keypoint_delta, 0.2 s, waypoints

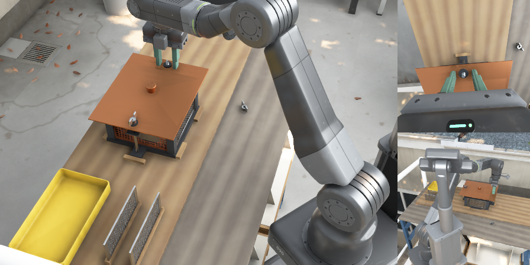R -94 899 1104, 0 100 0, 95 0 -32, 38. Camera 1894, -1 73 68, 100 1 0

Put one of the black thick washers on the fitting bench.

R500500500536500488465500512
